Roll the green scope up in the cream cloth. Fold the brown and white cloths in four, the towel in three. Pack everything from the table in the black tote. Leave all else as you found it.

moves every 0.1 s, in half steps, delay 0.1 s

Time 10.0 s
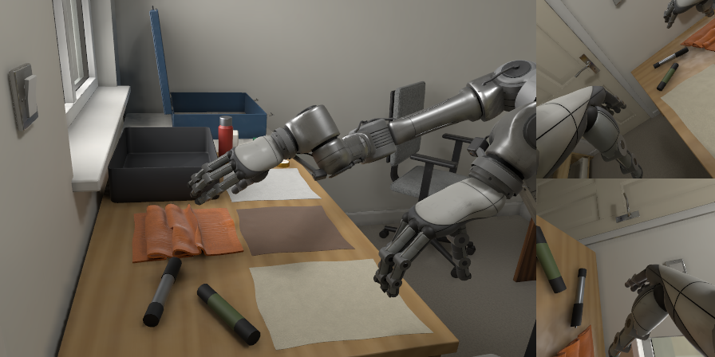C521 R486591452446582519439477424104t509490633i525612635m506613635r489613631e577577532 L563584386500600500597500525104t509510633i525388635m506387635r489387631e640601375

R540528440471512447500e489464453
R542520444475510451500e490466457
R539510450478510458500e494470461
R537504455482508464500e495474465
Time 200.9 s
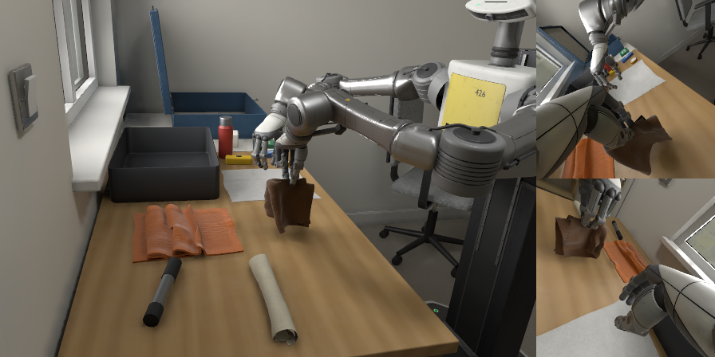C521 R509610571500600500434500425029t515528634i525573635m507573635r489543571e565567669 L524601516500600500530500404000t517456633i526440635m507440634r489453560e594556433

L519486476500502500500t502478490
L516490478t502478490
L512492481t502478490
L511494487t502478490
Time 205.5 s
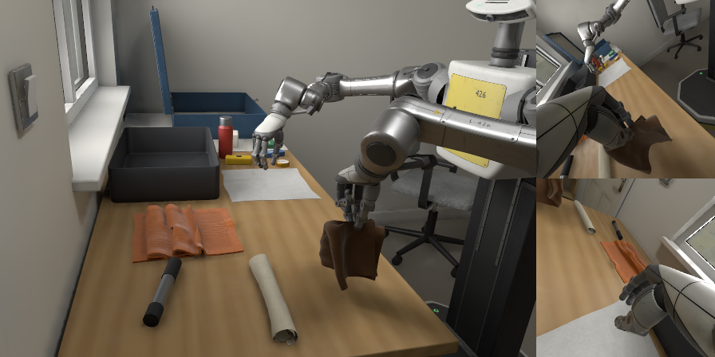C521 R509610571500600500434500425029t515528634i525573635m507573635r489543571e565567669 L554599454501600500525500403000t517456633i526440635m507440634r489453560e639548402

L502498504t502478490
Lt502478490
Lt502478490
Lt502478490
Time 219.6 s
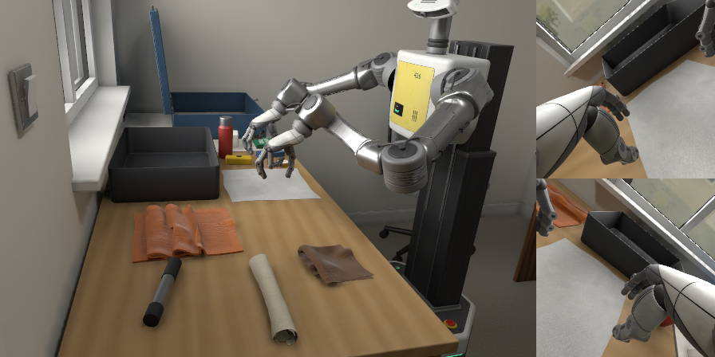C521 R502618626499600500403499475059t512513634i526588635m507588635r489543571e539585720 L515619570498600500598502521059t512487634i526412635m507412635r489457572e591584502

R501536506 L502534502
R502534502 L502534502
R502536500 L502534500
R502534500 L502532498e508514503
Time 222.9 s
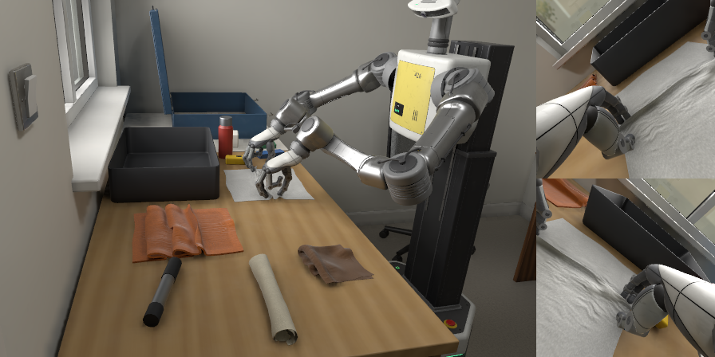C521 R502634627499600500403499476020t517539630i525575634m507574633r489544568e544594721 L514635570498600500598502521022t517462630i525424634m507424633r489457568e594593504

R500504500t497495502i500500501m500501501r500500499 L500502500t497504502i500500501m500500501r500500499
R500502500t497488503i501504501m500504502r500500503 Lt497513503i501497501m500496502r500500503
R500502500t497483504i501508502m500507503r500500505 L498502498t497518504i501493502m500493503r500500505
R498504500t498487503i501506502m500503502 Lt498512503i501495502m500497502
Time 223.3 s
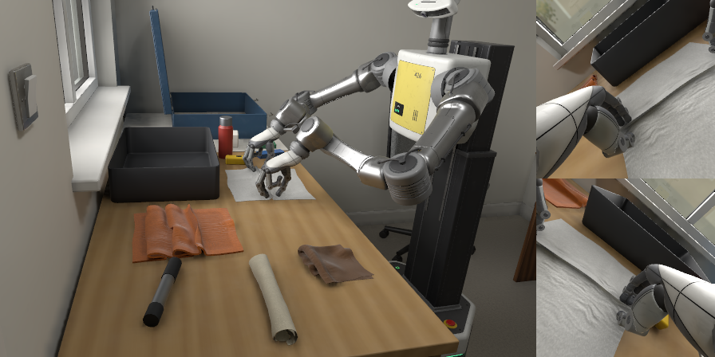C521 R501635627498600499403498476023t516534632i525573634m507575634r489544568e544595721 L514634570497600500598503521024t516466632i525427634m507425634r489457568e594593505

R498506500t498488502i501504501m500503501 L498506498t498511502i501496501m500498501
R498508500i501500501m500501501 Lt499507501i501500500m500501500
R500510502 L500506500t499507502
R500510502t499497501i500499500m500500501 L500506500t499503501i500502500m500501500
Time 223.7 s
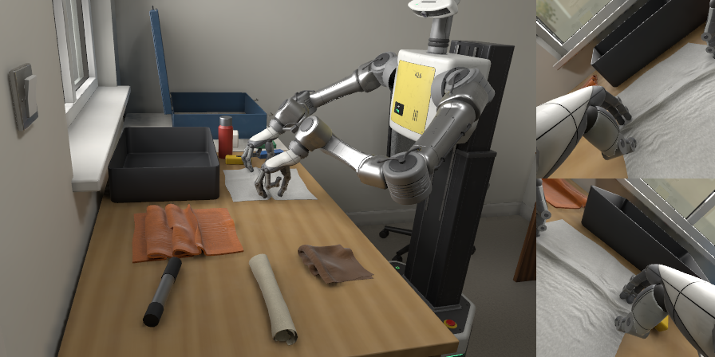C521 R500634627498600499403498476034t515527633i526577636m507577635r489544571e544594720 L513634570498600500598502521034t515472633i526423636m507423635r489457571e594592505

R500510502t500501500i500497499m500499500 L498506498t500499500i499503499
Rt501511498i499493498m500495498r500500498 Lt501489498i499507499m500506499r500500498
R498510502t502521495i499488498m500490497r500500497 L498504498t502479494i499511497m500511496r500500497
Rt502526492i499488497m500488496r500500497 Lt502474492i499513497m499513496r500500497
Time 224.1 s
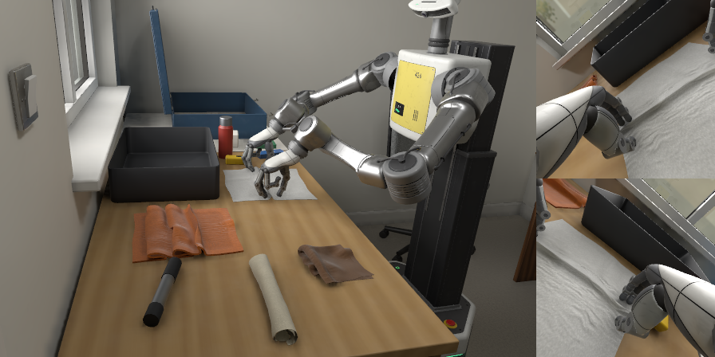C521 R500634627499600500403499476025t515531633i525571634m507573634r489544570e544594720 L513634570498600500598502521023t516467633i525428635m507427634r489457570e594592505

R498506500t501519493i499490497m500491497r500500497 L498502500t501481493i499511497m499510497r500500497
R502506500t500511496i499492498m500493498r500500497 L500500500t499494498i499505499m500504499r500500497
R502504500t499507498r500500497 L500502500t499495499i499505499m500503500r500500497
R500506500t499508498i499493499m499495499r500501497 L498502500t499493498i499507499m500504500r500499497
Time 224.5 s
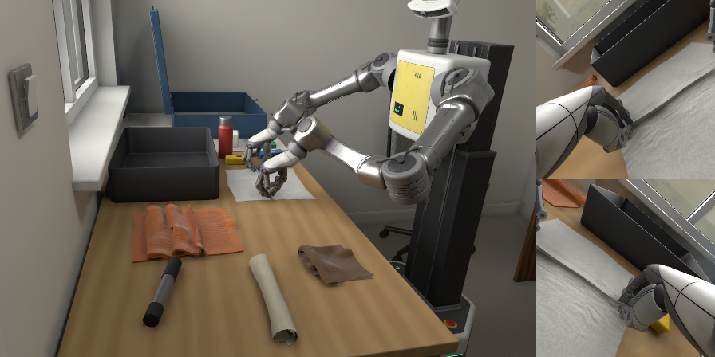C521 R499635627498600499403498476000t519548628i525563633m507563631r489544566e544594720 L512635569498600500598502521000t519452629i525436633m506437631r489457566e594593505

R498508500t499508497i499492498m499495499r500501497 Lt499493498r500499497
Rt500509497i499492498m500494499r500501497 L498504500t499493498i499507499m500505499r500499497
R498510500t500508498 L498504500t499493498m500504499r500499497
R498510500t500511497i499491498m500494498r500501498 L496504498t500491497i499507498m500505498r500499498
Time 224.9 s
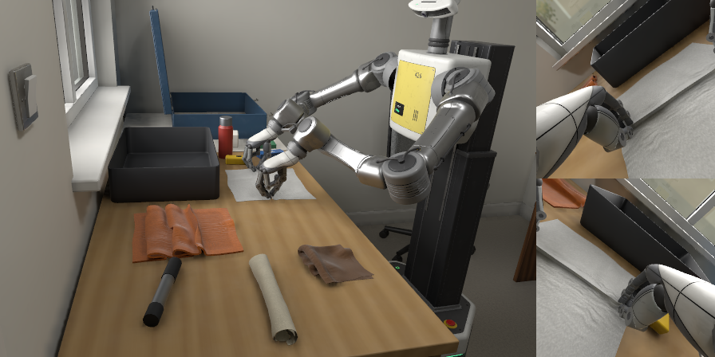C521 R499635626498600499403498476000t518547629i525562633m507562633r489545562e544594720 L512634569497600500598503521000t518453630i525438634m506439633r489455562e594593505

R498510500t500513495i499490497m499493497 Lt500491497i499507498r500499499
R498510500t501514495m499492497r500501499 L496506498t500488496i499509498m500506498r500499499
R498508500t501516493i498489496m499492496 Lt501484494i499511497m500507497
R498508500t501516493m500492496 L496504500t501483493i499511496m499508497r500499500
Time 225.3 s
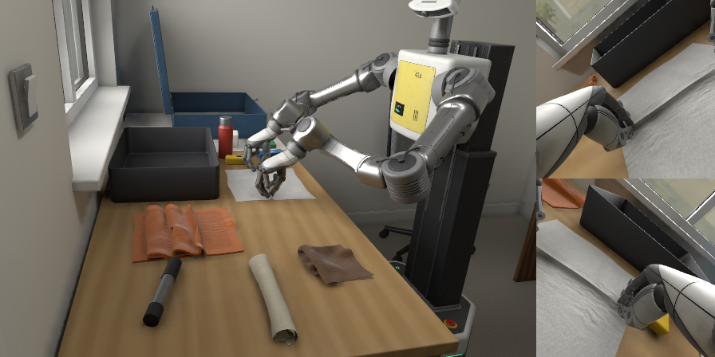C521 R498635626498600499403498476000t518547630i525561634m506561633r489546560e544594720 L511634569497600500598503521000t518454631i525438635m507440633r489454560e593592505

R496510500t501516493i498488496 Lt501481492i498512495m499508496
Rt501516493m500492496 L498504500t501481492m499508496
R498510502t501517493 L498504498t501481492m500508496
R498508500t501517493m499491496 Lt501481492i498513495
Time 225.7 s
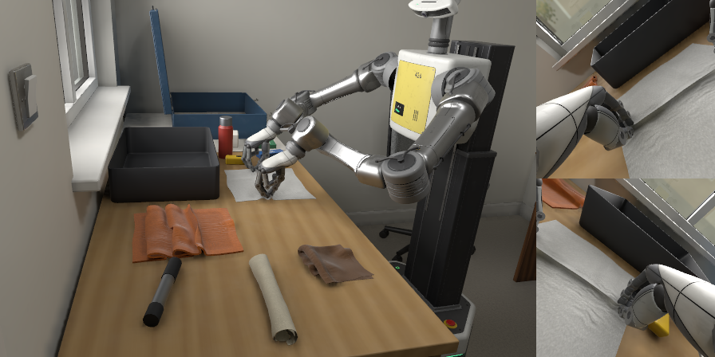C521 R498634626498600499403498476000t518547630i525561634m507560633r489546560e543594719 L511634569497600500598503521000t518453631i525438635m506441633r489453560e593592505

Rt501517493 Lt501481492
Rt501518493i498488496 L498504500t501481492
Rt501518493 Lt501481491m499509496
Rt501518492i497487495m500491495 Lt501481491i497514495
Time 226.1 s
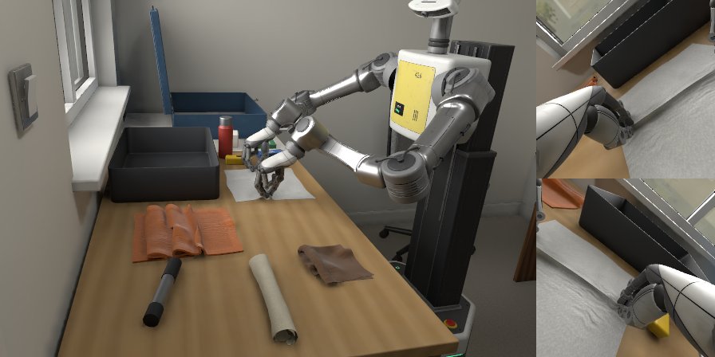C521 R497634626498600499403498476000t518547631i526561635m506560634r489546560e543594719 L510634569497600500598503521000t518453632i526438635m506441633r489453560e593592505

Rt501519492m500490495 Lt501481491
Rt501519492 Lt501481491
Rt501519492i498486495 Lt502480491
Rt501519492 Lt502480491
Rt501519492 Lt502480491i498514495
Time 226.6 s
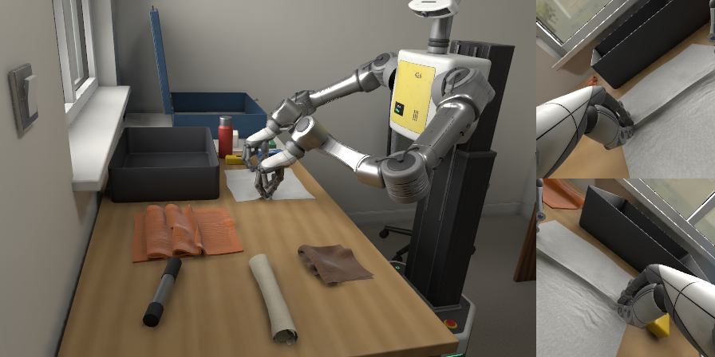C521 R497634626498600499403498476000t518547631i525561635m508560634r489546560e543594719 L510634569497600500598503521000t518453632i525438635m506441633r489453560e593592505

Rt502519492m498490495 Lt502480491
Rt502519492 Lt502480491m500509496
R502504502t502519492 L500498500t502480491
R502496502502500496500t502520491i496486495m500489495 L502492500500498498500t502480490i497514494m500509495
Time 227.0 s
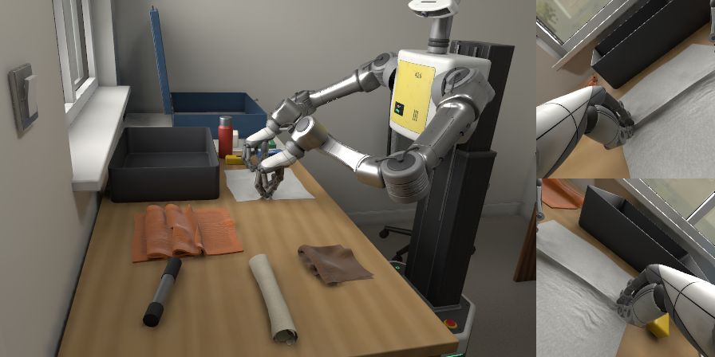C521 R497634626498600499403498476000t518547632i526561635m506560634r489546560e543594719 L510634569497600500598503521000t518453632i526438635m506442634r489453560e593592505

R502486500t502520491 L502482500t502479491m500509495
R504478500t502520491i496485494 L502472500500500498500t502479491
R504470500502502498500t502521491i497484494 L504468500500500498500t502480491i497514495
R506468503t502521491 L506470501500500496500t502480490m500510495
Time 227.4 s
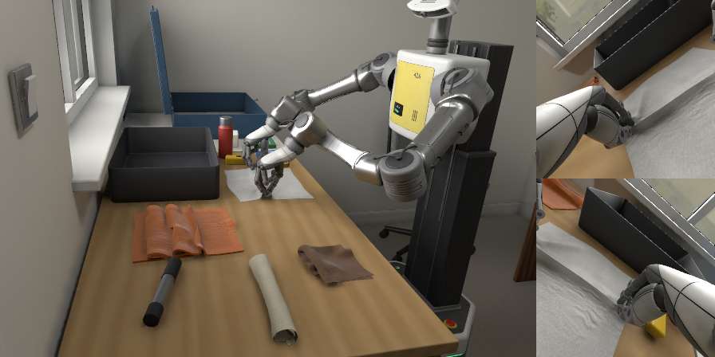C521 R498631626500600500403500476000t518547632i525561636m507558634r489546560e542593719 L510630569499600500598501522000t518452632i526439635m506442634r489453560e592591505

R506468501500500496500t502521490m498489494 L506470501500500496500t502480490i496515494
R506470503t502521490i496483493 L506470501500500496500t502479490
R508470503500500496500t502521490 L510470501500500496500t502479490
R512472503502500496500t502521490 L512472501500500496500t502479490
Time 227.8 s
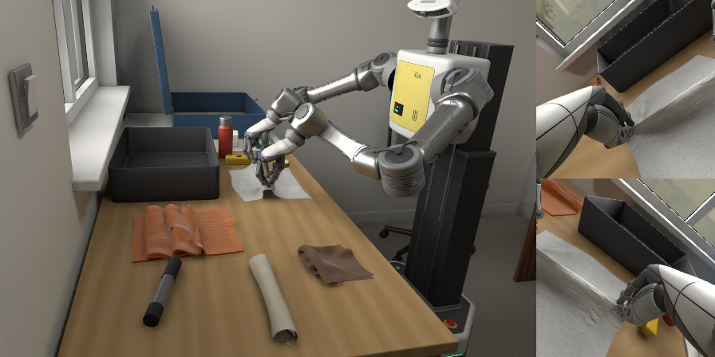C521 R499625626502600500403502477000t518548632i526561636m506558634r489546560e540590719 L511625569501600500597498522000t518452632i526439635m508442634r489453560e590588505

R514472503502500496500t502521490 L514472503500500496500t502479490
R516474504502500496500t502521490 L516472504500500496500t502479490
R518474504501500494500t502521490 L518474504501500494500t502479490
R518474506t502521490 L520476502t502479490
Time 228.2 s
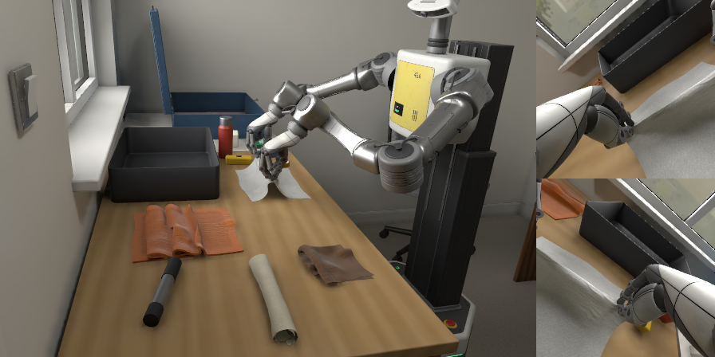C521 R501620627505600502403505477000t518548632i526561636m506558634r489546560e539587718 L514619570504600501597496522000t518452632i526439635m508442634r489453560e589585504

R518476506500500496500t502521490 L518476502500500496500t502479490e494482495
R520478504503500494500t502521490 L520476504500500496500t502479490i497515494
R520476504503500494500t502521490e490482499 L520476506501500494500t502479490
R520476504503500494500t502521490 L520478504501500494500t502479490
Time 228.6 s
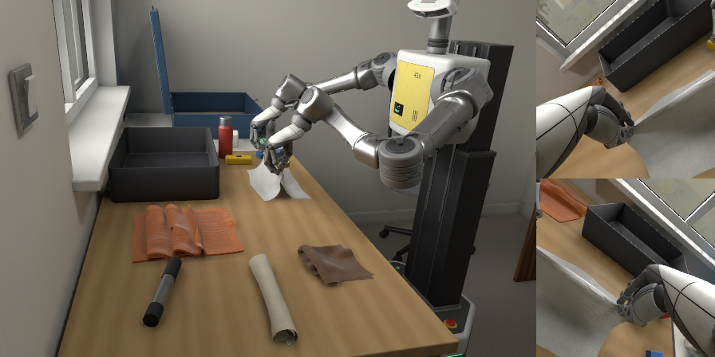C521 R505615628509600502403509477000t518548632i526561636m506558634r489546560e538585719 L518615571507600501597493522000t518452632i526439635m508442634r489453560e588582503

R520476506t502521490 L522478504503500494500t502479490
R521478506500500496500t502521490 L522478504t502479490
R521478506501500494500t502521490 L521478506501500494500t502479490
R522478504503500494500t502521490 L522478504501500494500t502479490
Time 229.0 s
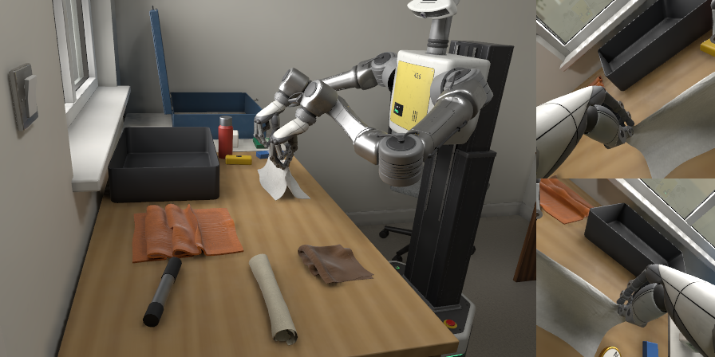C521 R509611629512599503403512477000t518548632i526561636m506558634r489546560e537582719 L522610572510599503597489522000t518452632i526439635m508442634r489453560e588580503

R522478504503500494500t502521490e492478499 L522478504501500494500t502479490
R524480504t502521490e492470503 L522480504501500494500t502479490
R523480506501500494500t502521490e491468507 L524480504501500494500t502479490e496480496
R523482506501500494500t502521490e491470505 L524482504500500496500t502479490e497472492
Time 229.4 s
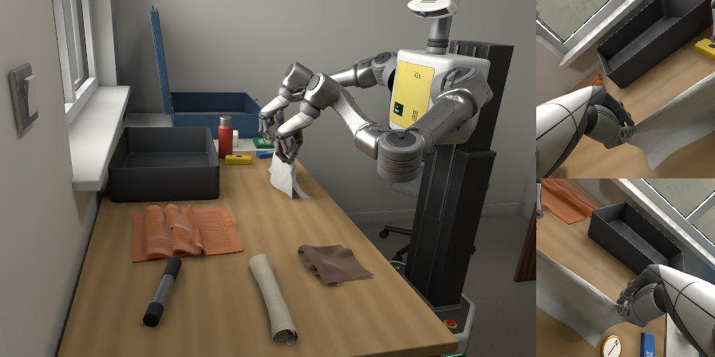C521 R514606630516599504404516477000t518548632i526561636m506558634r489546560e535576720 L527606573515599503596484522000t518452632i526439635m508442634r489453560e587576502

R523480506501500494500t502521490e493468505 L523482506500500496500t502479490e497468490
R523480506503500494500t502521490e493468505 L525482507503500494500t502479490e497468492
R524482504503500494500t502521490e493468505 L526482505503500494500t502479490e499468492
R526484505t502521490e495468506 L526482505501500494500t502479490e497472492
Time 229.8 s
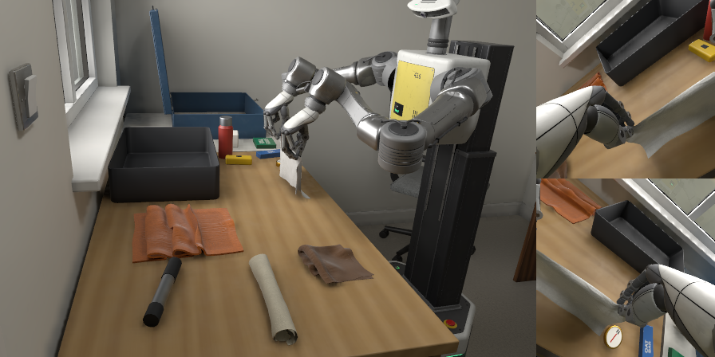C521 R518603631519598505405520477000t518548632i526561636m506558634r489546560e534571721 L531603574518598504596482522000t518452632i526439635m508442634r489453560e586571501

R526484505501500494500t502521490e495468508 L525484507501500494500t502479490e497468494
R525484507501500494500t502521490e495470508 L525484507501500494500t502479490e499468492
R521484506501500494500t502521490e497470506 L522486504t502479490e501472490
R520488504t502521490e498474504 L520488504500500496500t502479490e501472492
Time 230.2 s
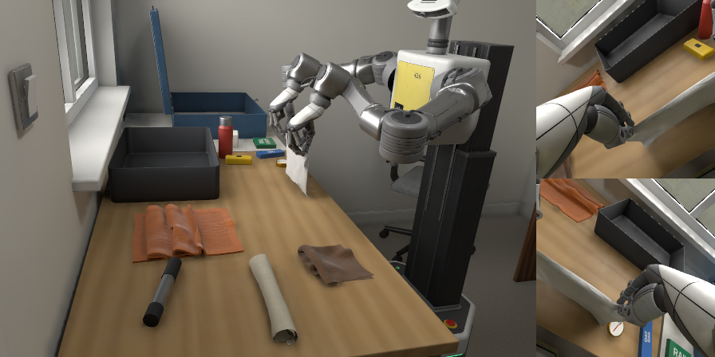C521 R523600632522597506405523478000t518548632i526561636m506558634r489546560e533565723 L536600575522598505595478522000t518452632i526439636m508442634r489453560e586565499

R516490504500500496500t502521490e498482502 L516492504502500496500t502479490e503474494
R512494503t502521490 L512494503t502479490e500474496
Rt502521490 L508496501t502479490
R504498500t502521490 Lt502479490
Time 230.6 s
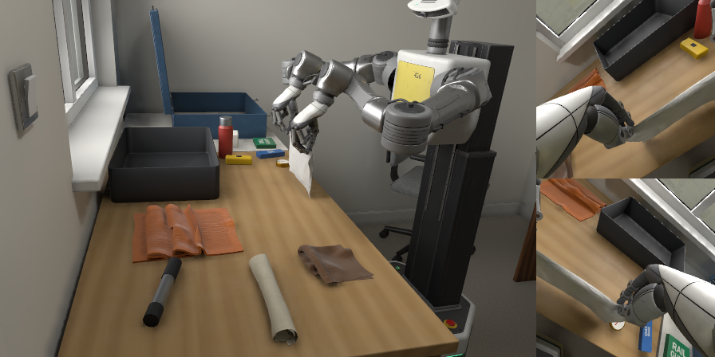C521 R526599633524597506406525478000t518548632i526561636m506558634r489546560e533561724 L539599576523597505595476522000t518452632i526439636m508442634r489453560e586559498

Rt502521490 L502498500t502479490
Rt502521490 Lt502479490
Rt502521490 Lt502479490
Rt502521490 Lt502479490
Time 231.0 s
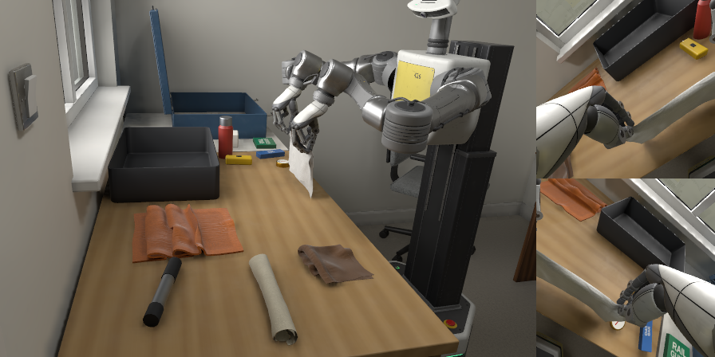C521 R526599633525597506406525478000t518548632i526561636m506558634r489546560e533561724 L539598576523597506595476522000t518452632i526439636m508442634r489453560e586558497

Rt502521490 Lt502479490
Rt502521490 Lt502479490
Rt502521490 Lt502479490
Rt502521490 L502500500t502479490
R498502500t502521490 L498504498t502479490
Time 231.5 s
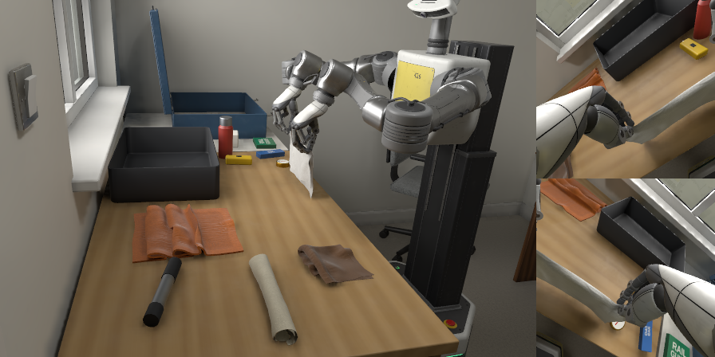C521 R526599633525597506406525478000t518548632i526561636m506558634r489546560e533561724 L539598576523597506595476522000t518452632i526439636m508442634r489453560e586558497

R492506499t502521490 L492508497500500498500t502479490
R486512499t502521490 L488510495t502479490
R484514498t502521490 L484514494500502498500t502479490
R482516498t502521490 L482516494t502479490
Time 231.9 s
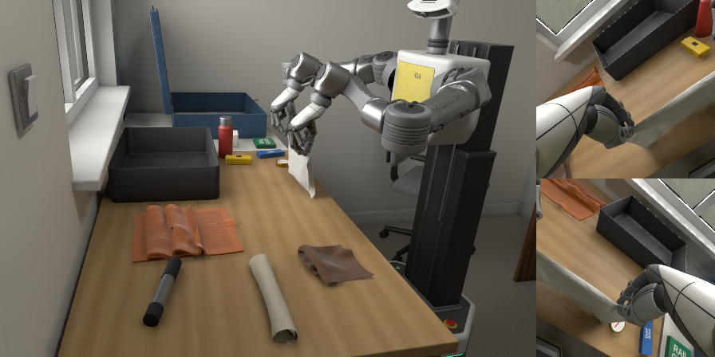C521 R524601632525597506406526478000t518548632i526561636m506558634r489546560e533562723 L537600575524597506594475522000t518452632i526439636m508442634r489453560e586559498

R482516498500500500500t502521490 L484518494500500498500t502479490
R482516496500500498500t502521490 L484518494500500498500t502479490m498511495
R482518496t502521490 L482518494500500498500t502479490
R482518498500500498500t502521490 L482518494500500498500t502479490
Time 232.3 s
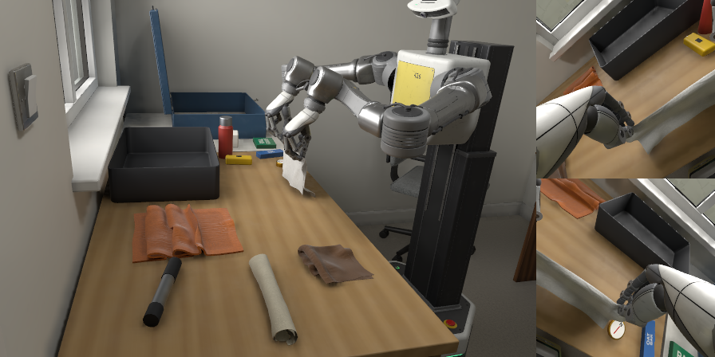C521 R519605631526596506406527478000t518548632i526561636m506558634r489546560e533564723 L532605574527596506594473521000t518452632i526439635m507442634r489453560e586562498

R484518498502500498500t502521490 L484518494500500498500t502479490
R484518498502500496500t502521490 L484520494500500496500t502479490
R482520496t502521490 L484520494t502479490
R482520496500500496500t502521490 L484520494500500496500t502479490
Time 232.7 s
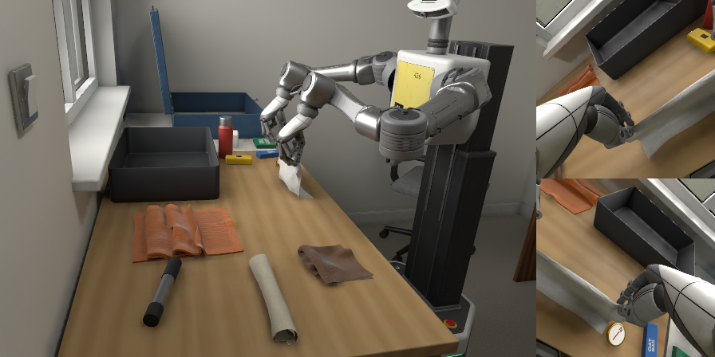C521 R516608631528596507407529478000t518548632i526561636m506558634r489546560e533566722 L529609573529596506593470521000t518452632i526439636m507442634r489453560e585563499

R484520498500500496500t502521490 L484518494t502479490
R484518498500500496500t502521490 L482518494500500496500t502479490
R482518498500500496500t502521490 L482518494t502479490
R482518498t502521490 L482518494500500496500t502479490
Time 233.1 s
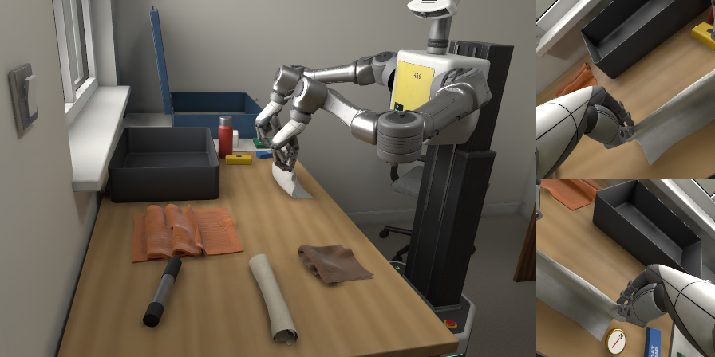C521 R512613630531595508408532478000t518548632i526561636m506558634r489546560e533568720 L525613572532595507592468521000t518452632i526439636m507442634r489453560e585565500

R482520498500500498500t502521490 L484518494t502479490
R482518498500500498500t502521490 L482518494500500498500t502479490
R482518498502500496500t502521490 L482518494502500498500t502479490
R482516496t502521490 L482518494502500496500t502479490
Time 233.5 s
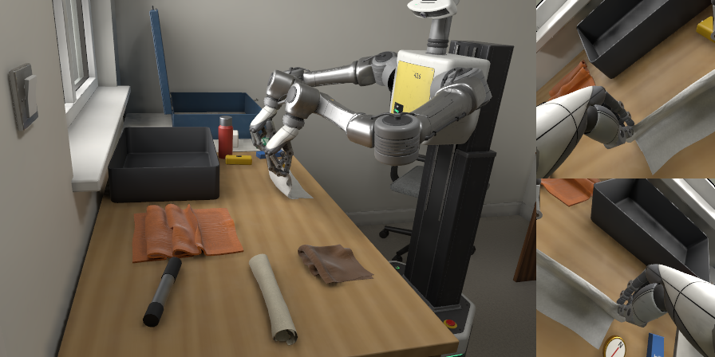C521 R508617629533594508409534478000t518548632i526561636m506558634r489546560e533570719 L521617572534594507592466520000t518452632i526439636m507442634r489453560e583567502

R482516496500500498500t502521490 L483518492500500496500t502479490
R482516496500500498500t502521490 L482518494t502479490
R480518498500500496500t502521490 L482518494500500498500t502479490
R480518498t502521490 L482518494500500496500t502479490
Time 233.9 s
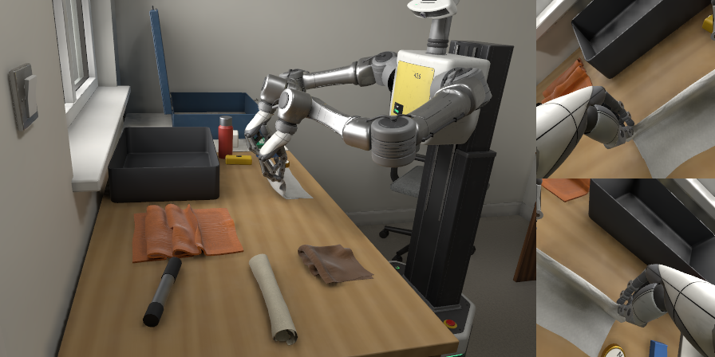C521 R504621628536593509410537478000t518548632i526561636m506558634r489546560e532571717 L517621571536593508591463520000t518452632i526439636m507442634r489453560e582569504

R482518496500500496500t502521490 L482518494t502479490
R482516496t502521490 L482516494500500498500t502479490
R480516496502500498500t502521490 L482516494500500498500t502479490
R480516498502500498500t502521490 L480516494500500496500t502479490
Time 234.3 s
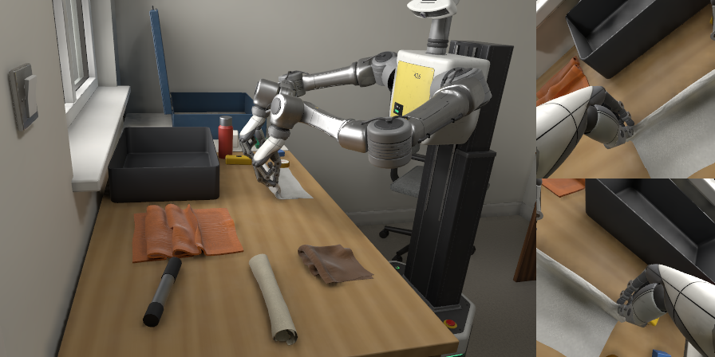C521 R500624627538592509411539478000t518548632i526561636m506558634r489546560e532573714 L513625570539592508590460520000t518452632i526439636m507442634r489453560e581570506

R480516498500502496500t502521490 L481518492500500496500t502479490
R480516496500502496500t502521490 L481518492500500496500t502479490
R480516496500500496500t502521490 L482516494t502479490
R482512498t502521490 L484514494500500498500t502479490
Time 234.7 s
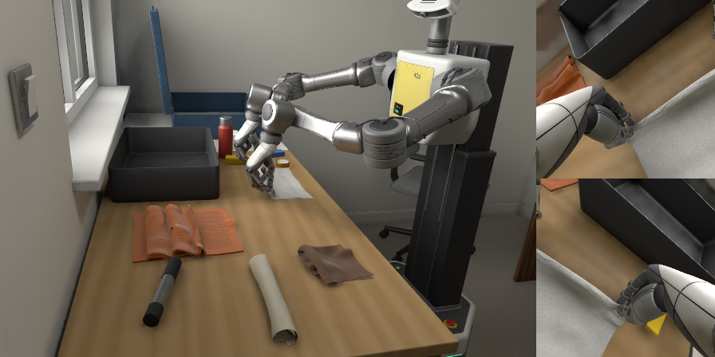C521 R496628626541591510412542479000t518548632i526561636m506558634r489546560e531574711 L509628568542591509588457520000t518452632i526439636m507442634r489453560e579572509

R486510499500500498500t502521490 L488512495500500498500t502479490
R492508499t502521490 L490508497500500498500t502479490
R494506501t502521490 L494504497t502479490
R498502502502500500500t502521490 L498502498t502479490
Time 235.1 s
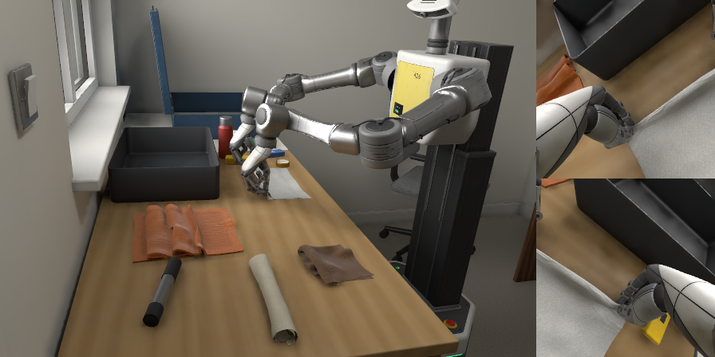C521 R493631625543590510413544479000t518548632i526561636m506558634r489546560e531575708 L506631568543590509588456519000t518452632i526439636m507442634r489453560e577573511

Rt502521490 L502500498500500500500t502479490
R502498500500500500500t502521490 Lt502479490
R502498502t502521490 Lt502479490
Rt502520491i497484494 L502498498t502479490
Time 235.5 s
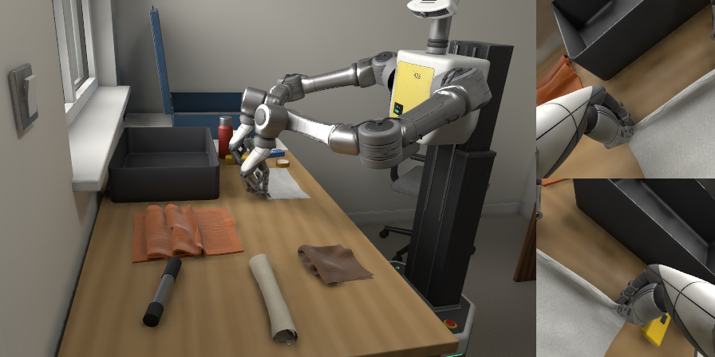C521 R493631625543590511413544479000t518548632i526561636m506558634r489546560e530575708 L506631568543590509588456519000t518452632i526439636m507442634r489453560e577573511

R498498502500500504500t501513495i497488496m501493497r500499503 L500498498500500504500t501487494i498511496m499506496r500501503
R496498500499500506500t499500500i498496498m501500500r500497507 L496498498499500506500t499500500i499504499m500500499r500503507
R494498499497500508500t498490502i499504499m501506501r500498507 L494500495499500508500t498510502i499497500m500494501r500502506
R492500499497500510500t498492502i500501499m500503501r500499506 L494500495497498510500i499499499m501496501r500501506
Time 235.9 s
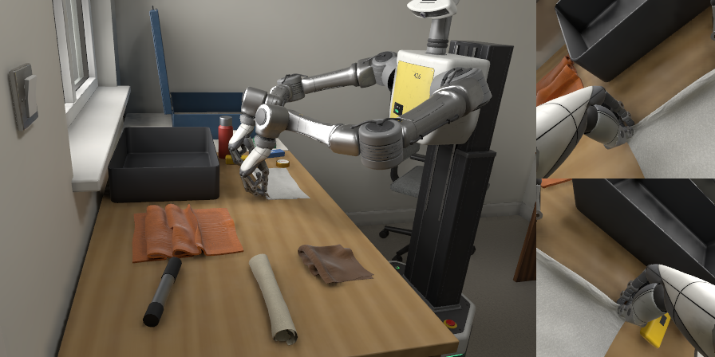C521 R492631625540591510412542478000t518546633i526561636m507559635r489544565e531575708 L505631568541591509589458519000t518454632i526439636m507441634r489456565e577573511

R492500501497502512500t498489502i500505500m500506501r500500505 L494500497497498512500t498512502i500495500m500493501r500501505
R494498499497500514500t499496500i500502500m500502500e501498506 L492498499497500514500t499504501i500498500m500498500
R494498497497500514500t499495500i500505500m500505500 L492498499499502514500t499504500i500496500m500496500
R492498497497500512500t500499500i500501500m500501500 L494498499499500512500t500501500i500498500m500499500
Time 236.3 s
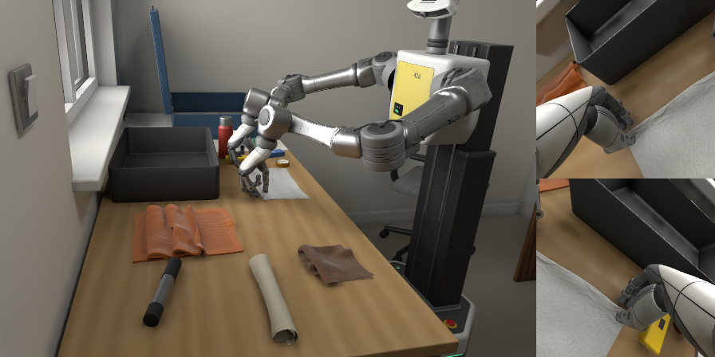C521 R490631625533594508408533478012t516536634i526564635m507564635r489544571e531576710 L503632567533594507592466521014t516465635i525435635m507435635r489457571e578574510

R494500497497500512500t499497500i500504500m500504500 L494500497497500512500t500503500i500496500m500497500
R492500497497500512500t500499500i500502500m500502500 L492500497497500514500t500501500i500498500e502502498
R492500497497500512500t500497500i500503500m500503500 L492500497497500514500t500502500i500497500m500497500
R492500497497500512500 L492498497499500512500
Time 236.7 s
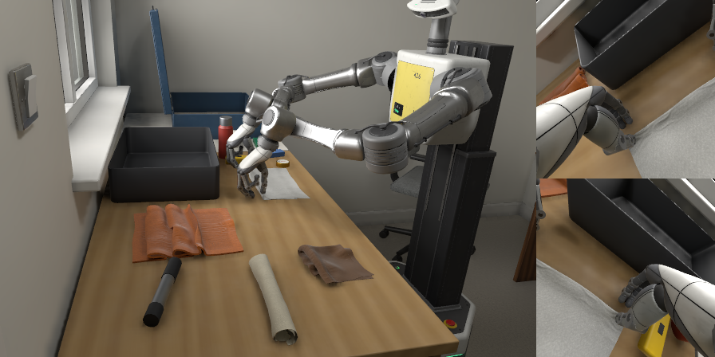C521 R487632624525597506406525477019t516533634i526568635m507568635r489544571e532576711 L500632566524597505595475521019t516467634i525432635m507432635r489457571e580575509

R490500499497500514500t500497500i500502500m500502500 L490500497499500512500t500502500i500498500m500498500
R488498499497500514500 L488498497497500512500t500502500
R488498497497500512500t500498500i500502500m500502500 L488500497497500512500t500502500i500498500m500498500
R488498497497500512500 L488496497497500514500t500502500
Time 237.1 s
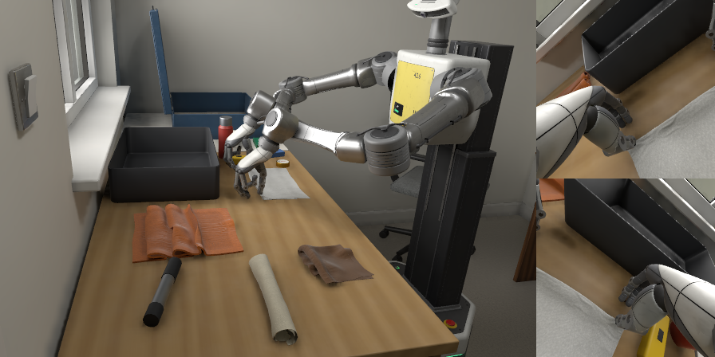C521 R484632623516599504404516477024t515530634i526570635m507571635r489544571e533578712 L498632566516599503596483521024t515469634i525429635m507429635r489457571e581576508

R490492497497500512500t500498500i500502500m500502500 L490492497499500514500t500502500i500498500m500498500
R494484497497500512500 L494484497499500512500
R498476500497500510500t500498500i500502500m500502500 L498476500497500508500t500502500i500498500m500498500
R500470500499500506500 L498470500497500506500
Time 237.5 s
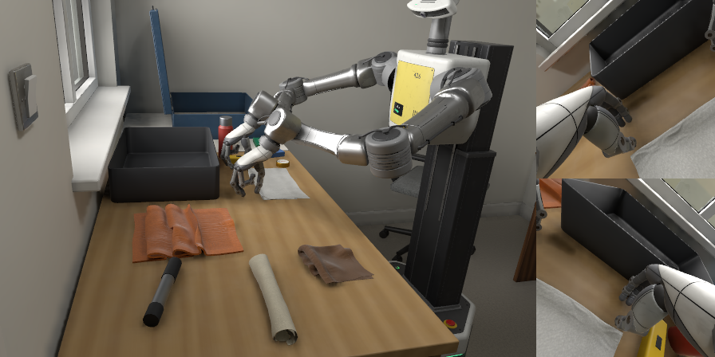C521 R482630623508600501403508476028t515529634i526572635m507573636r489544571e533579713 L495630565508600502597492522028t515471634i525427635m507427635r489457571e582577508

R500470500500500504500i500502500 L500470500
R500474500t500499500m500501500 L500474500500500502500t500501500
R500480500 L502480500
R502484500500500502500 L502484500
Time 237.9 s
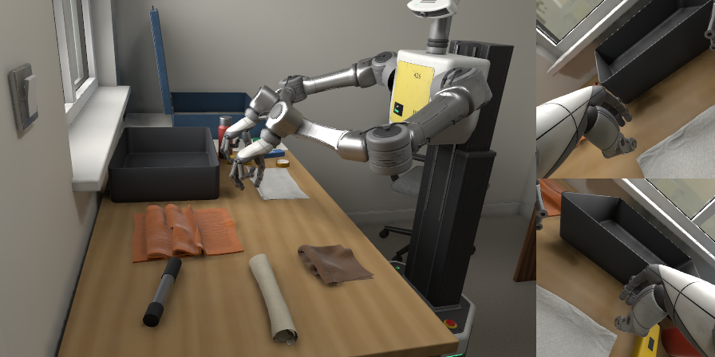C521 R481625623505600501403506476031t515527634i526575635m507574636r489544571e533577713 L495625565506600501597494522030t515473634i525426635m507426635r489457571e581575507

hold
R502496500
hold
hold
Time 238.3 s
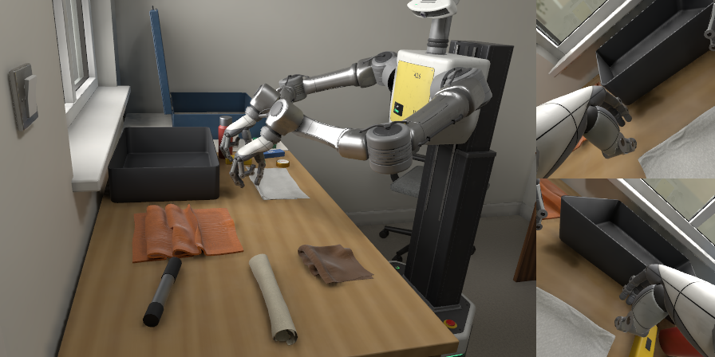C521 R481624623505600501403505476031t515527634i526575635m507575636r489544571e533576714 L495624565506600501597494522031t515473634i525426635m507426635r489457571e581574507

R506490503t500499500 L511490509500506502500t500501500i500498500m500498500
R510480505t500498500i500501500m500502500 L520478518500514504500t500502500
R513472509 L528468523499522506500t499504500i500496500m500496500e508482485
R515468510i500501500 L531464527499528506500t500502500i500499500m500499500
